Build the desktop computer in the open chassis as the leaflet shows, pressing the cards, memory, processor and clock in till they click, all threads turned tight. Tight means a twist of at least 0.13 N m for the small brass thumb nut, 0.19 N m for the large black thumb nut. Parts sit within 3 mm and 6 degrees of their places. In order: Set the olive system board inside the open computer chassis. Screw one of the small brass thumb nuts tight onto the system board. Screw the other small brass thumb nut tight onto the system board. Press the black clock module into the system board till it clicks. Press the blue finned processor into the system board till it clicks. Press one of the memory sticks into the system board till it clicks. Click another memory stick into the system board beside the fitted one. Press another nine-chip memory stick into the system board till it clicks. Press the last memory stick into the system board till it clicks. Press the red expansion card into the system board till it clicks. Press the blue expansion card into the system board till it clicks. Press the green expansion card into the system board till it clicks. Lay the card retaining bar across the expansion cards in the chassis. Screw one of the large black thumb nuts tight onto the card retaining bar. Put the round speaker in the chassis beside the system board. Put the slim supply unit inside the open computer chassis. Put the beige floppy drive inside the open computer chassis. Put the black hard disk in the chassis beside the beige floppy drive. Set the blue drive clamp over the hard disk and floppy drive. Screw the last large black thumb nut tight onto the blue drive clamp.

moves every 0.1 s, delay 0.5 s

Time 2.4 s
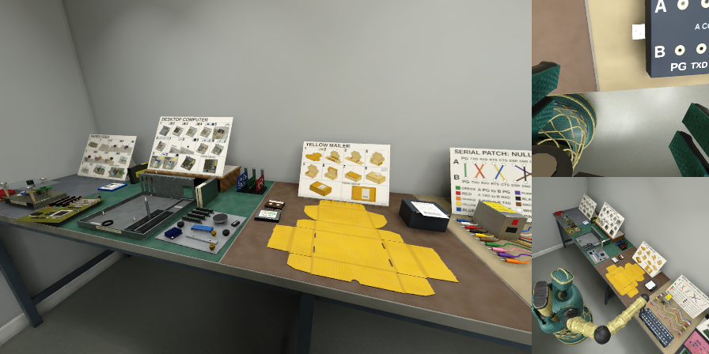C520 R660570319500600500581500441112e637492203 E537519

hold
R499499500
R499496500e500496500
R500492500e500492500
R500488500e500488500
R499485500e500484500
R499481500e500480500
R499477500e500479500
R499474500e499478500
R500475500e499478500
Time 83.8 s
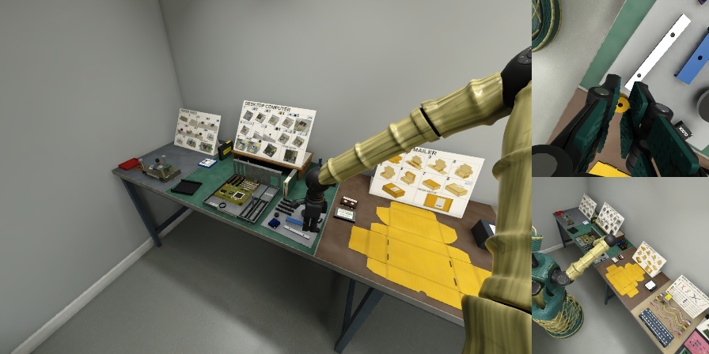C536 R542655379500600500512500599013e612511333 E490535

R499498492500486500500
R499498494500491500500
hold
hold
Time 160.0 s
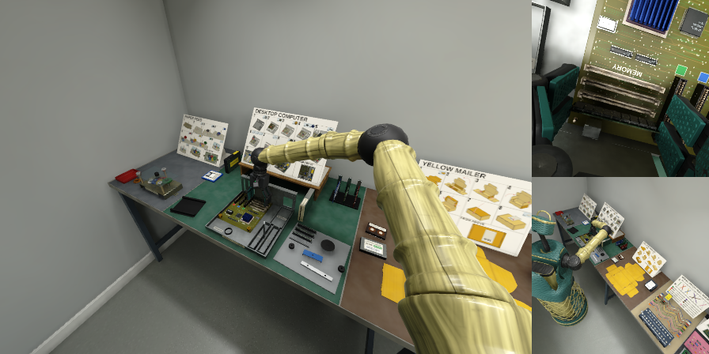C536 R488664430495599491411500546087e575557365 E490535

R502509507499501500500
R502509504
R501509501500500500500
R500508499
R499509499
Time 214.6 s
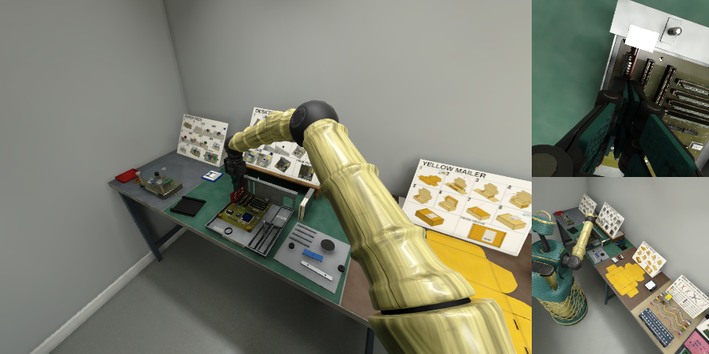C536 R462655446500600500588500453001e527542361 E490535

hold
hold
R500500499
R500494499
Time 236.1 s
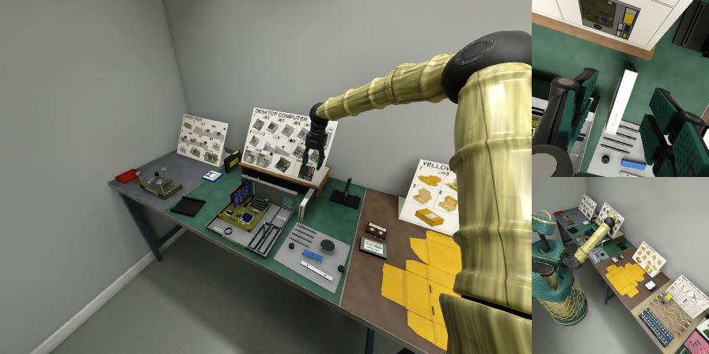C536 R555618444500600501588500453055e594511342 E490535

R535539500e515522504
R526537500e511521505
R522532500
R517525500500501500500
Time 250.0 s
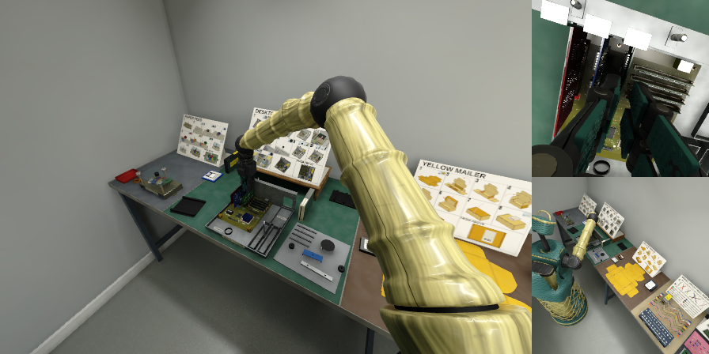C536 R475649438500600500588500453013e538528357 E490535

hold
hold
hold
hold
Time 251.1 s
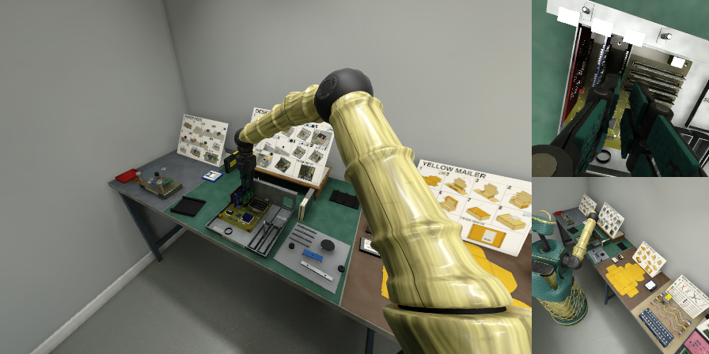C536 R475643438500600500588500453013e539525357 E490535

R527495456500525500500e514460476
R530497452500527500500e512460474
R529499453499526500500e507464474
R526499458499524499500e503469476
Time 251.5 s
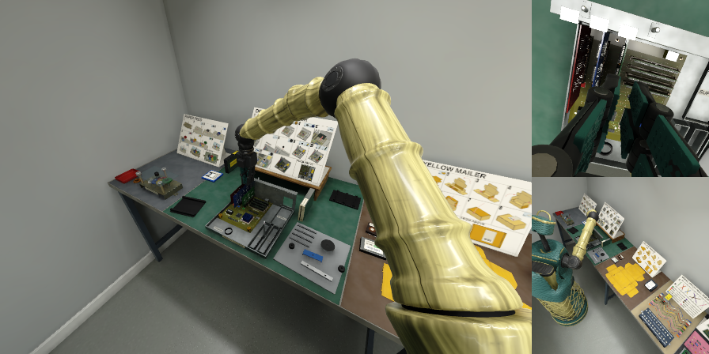C536 R476637436499600500586500449016e541520354 E490535

R521500466499520499500e500476480
R516500473499515500500e499482484
R510500482499510500500e499489490
R507500490499506499500e499494494
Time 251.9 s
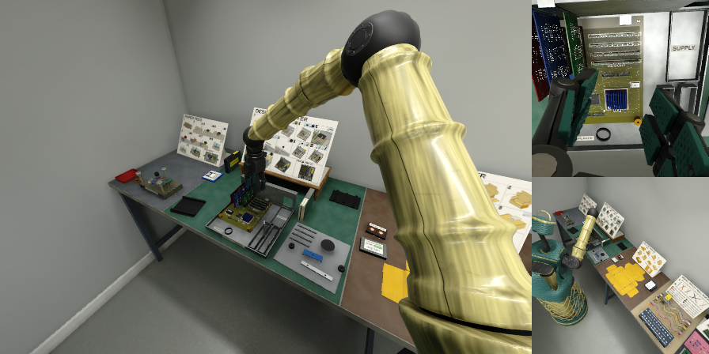C536 R487634419499600501563501423055e547502344 E490535

R503500495
R500500499500501500500
hold
hold
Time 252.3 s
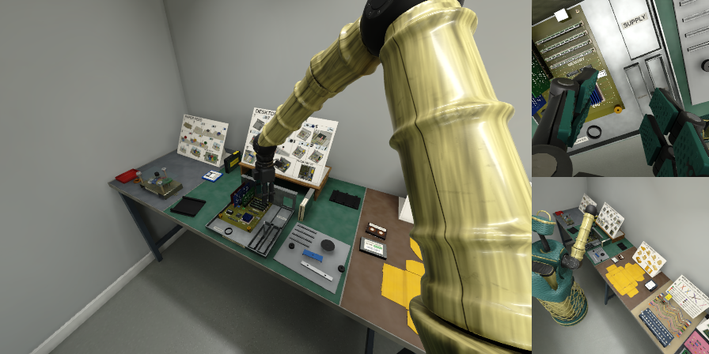C536 R497634404499600501537501407055e548491335 E490535

B500500499
B501500489
B501500473
R502499500 B500500459
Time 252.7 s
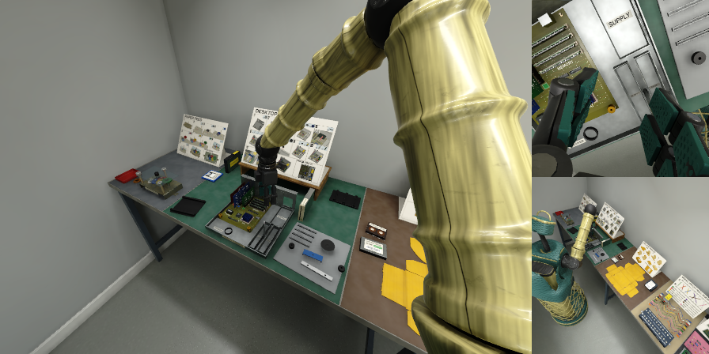C536 R499634401500600500532500405055e548489333 E490535

R504499499 B500500456
B500500465
R498500500 B500500482
R495501500
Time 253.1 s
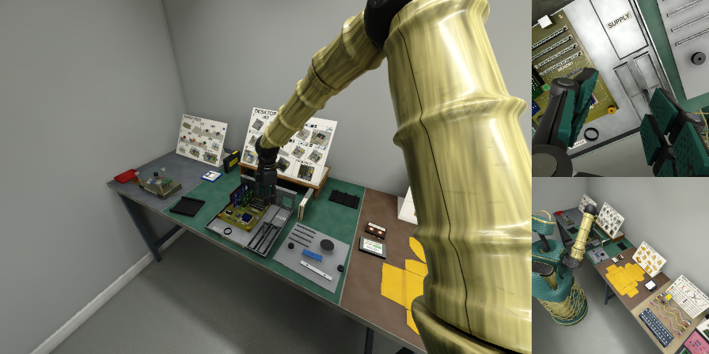C536 R499634401500600500532500405055e548489333 E490535

hold
hold
hold
hold
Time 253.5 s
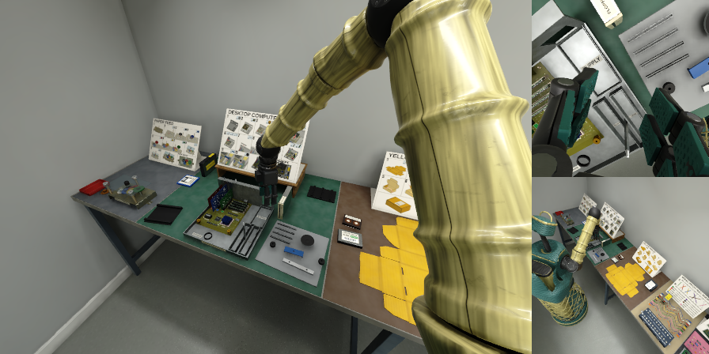C536 R499634401499600500532501405055e547489333 E490535

hold
R501502496500502500500
R505504490500504500500
R511508481500508500500
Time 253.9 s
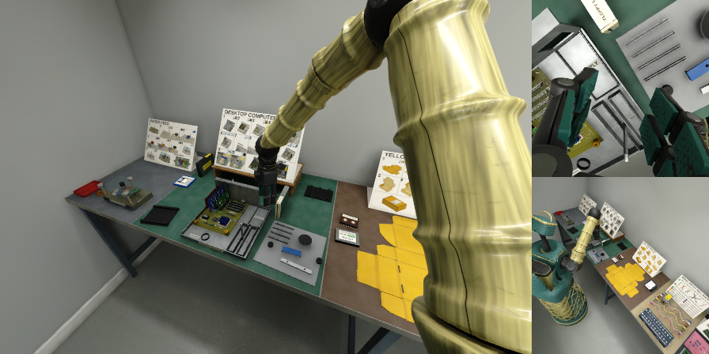C536 R499634401500600500532500405055e548489333 E490535

R515512472500512500500
R520518461500516500500e493489488
R524521454500520500500e490489488
R527523450499522500500e487490488
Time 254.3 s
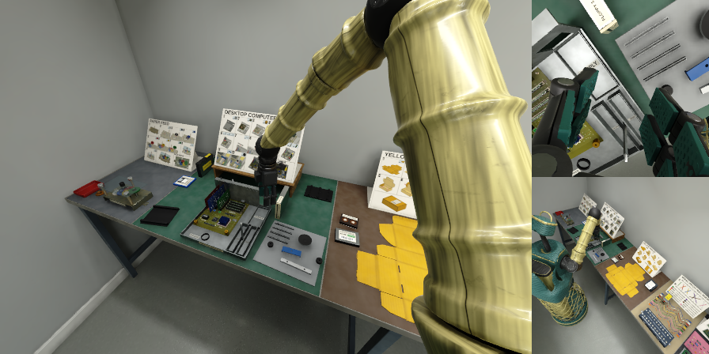C536 R499634400500600500531500405055e548489332 E490535

R528524448499522500500e486493490
R527524449500522499500e486496493
R526522451500521499500e487499497
R522519459499517500500e490501500
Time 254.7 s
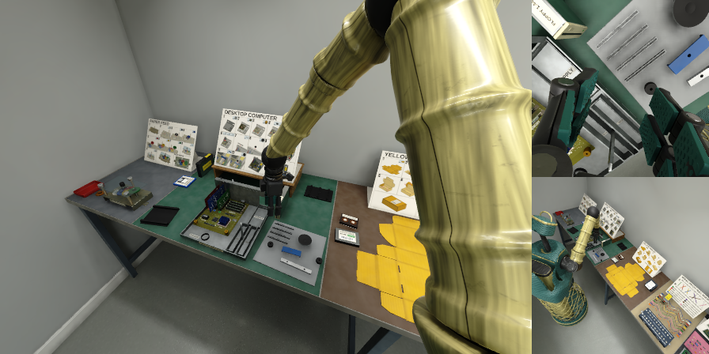C536 R506640388500600501514501401055e545485328 E490535

R517515468499514500500e493503502
R511510478499509499500e496503502
R507506487499505499500e497502502
R503502494500503500500
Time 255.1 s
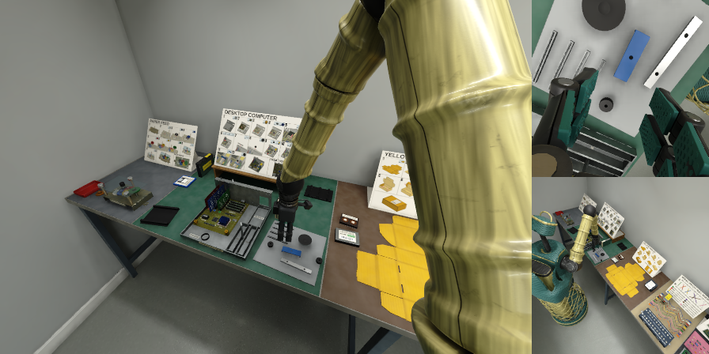C536 R518650367500600501480501402055e540481324 E490535

R500500499500501500500
R500500500
hold
hold
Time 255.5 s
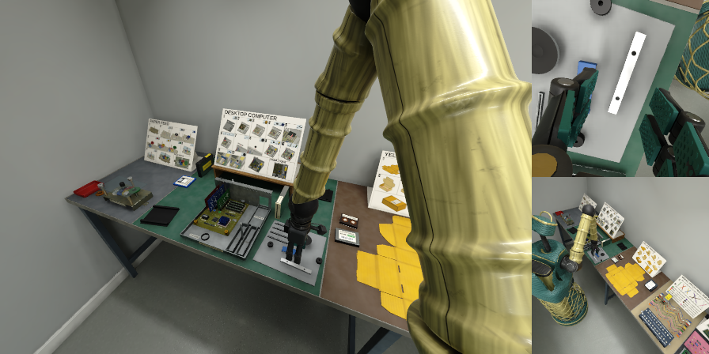C536 R526657352500600500460500408055e536482324 E490535

hold
hold
R500499500
hold
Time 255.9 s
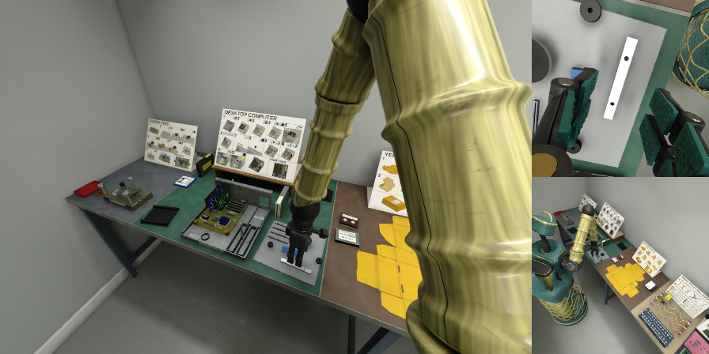C536 R527657351500600500457500410055e536482324 E490535

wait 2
R500504500500500500471
R500510500
R499518501
R499524501
R499525500
R500521500
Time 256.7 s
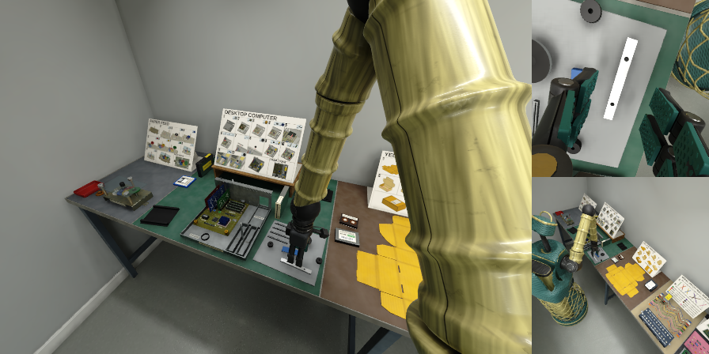C536 R527657351500600500457500409055e536482324 E490535

R500517500
R500514499
R500512499
R500509500
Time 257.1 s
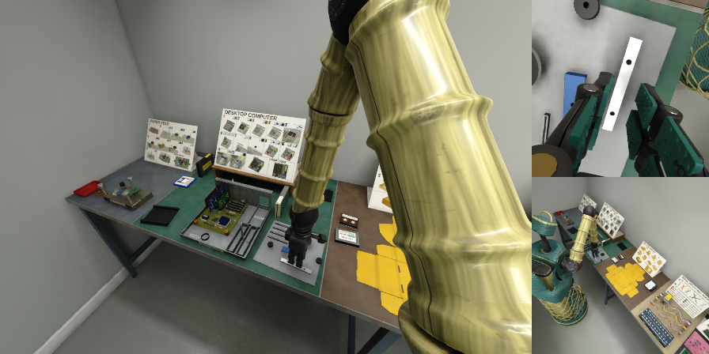C536 R527666351500600500458500409026e534488330 E490535

R500505500
hold
R500501500500499500484
hold
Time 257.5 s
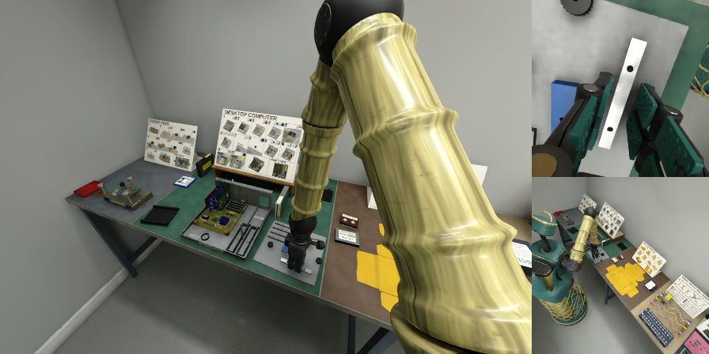C536 R527673351500600500458500409026e531495336 E490535

R500501500500500500500
hold
hold
R499500500500500500496
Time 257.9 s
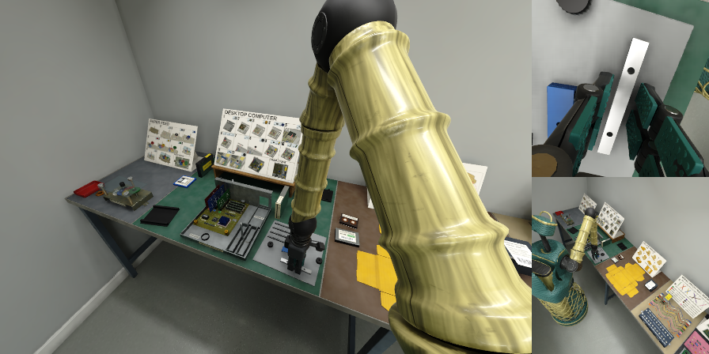C536 R527675351500600500458500409026e531498338 E490535

R499500500500500500505
hold
hold
R500495500
R500489499
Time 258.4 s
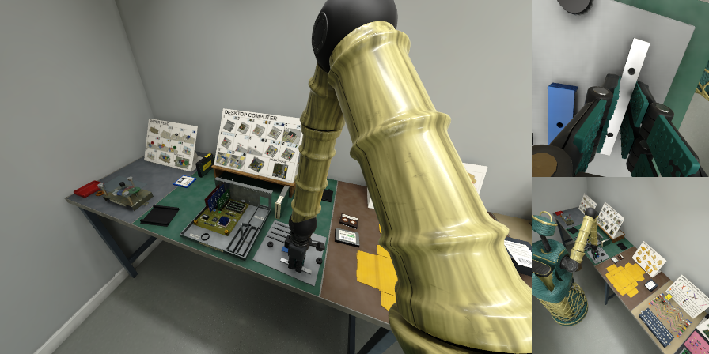C536 R527675351500600500458500409014e531498338 E490535

R500478499
R499469501500498500490
R492462509500490500500
R483461519500481500500e514474476
R475467529500471500500e517483485
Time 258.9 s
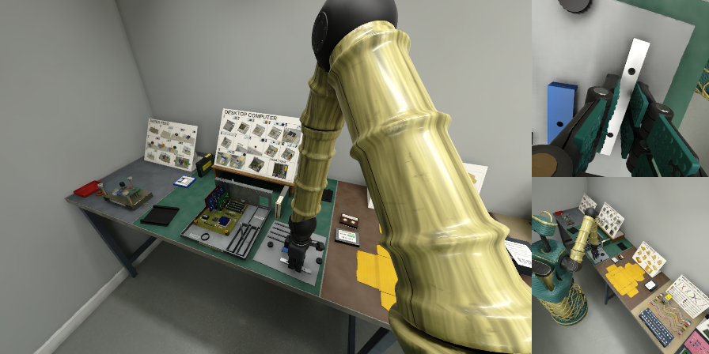C536 R527675351500600500458500409013e531497337 E490535

R471475536500465500500e519494496
R469478538500462500500
R469478538500462500500
R468478537500462501500
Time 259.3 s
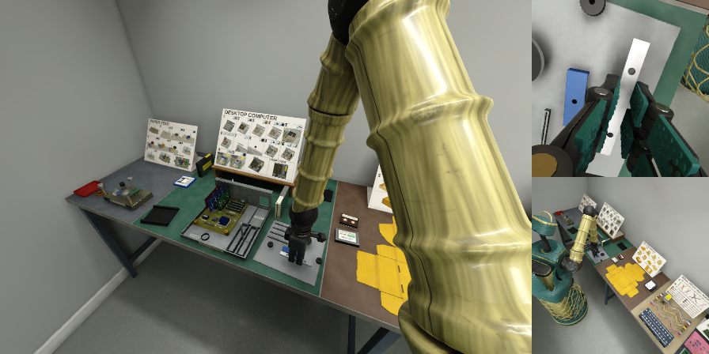C536 R526662353500600500464500407013e534486329 E490535

R468479537500462501500e528513516
R468482538500462500500e525518519
R467486539500462500500e520523522
R466489539501463501500e514527524
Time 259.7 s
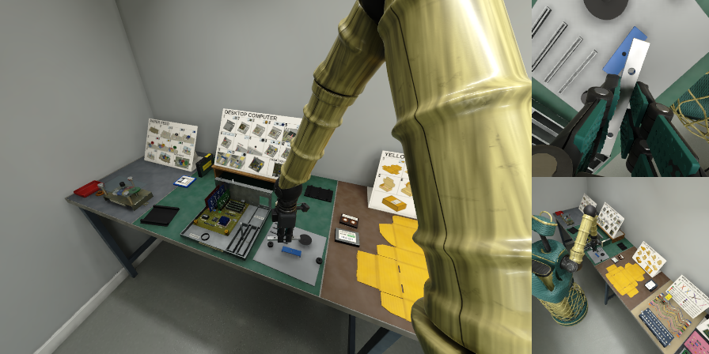C536 R514650366500600500513500401013e542482325 E490535

R466491540501462501500e509530526
R466493540500462501500e504533527
R465495541500462501500e499536526
R465496541501462501500e494537525
